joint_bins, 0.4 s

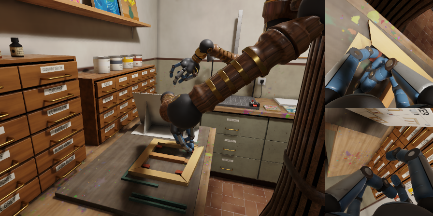R joints 86 64 -95 142 34 -91 64, 586 -392 1207, 59 -17 -79, 76 -22 61, 6, tips 0 34 122, 35 0 179, 0 60 179, -35 0 179. L joints 17 50 -95 87 76 -94 64, 439 -73 917, -47 3 -88, -87 15 47, 0, tips 0 -33 117, 15 0 179, 0 5 157, -20 0 179. Torso joints 545. Base. Camera 331 886 1423, 26 -92 -29, -96 -28 2

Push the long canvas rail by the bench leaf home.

128 128 128 128 128 128 128 8 128 128 128 128 128 128 128 128 128 128 128 128 149 130 115 167 107 132 152 0 128 128 129 128 128 128 128 128 128 128 128 128 129 128 128 128
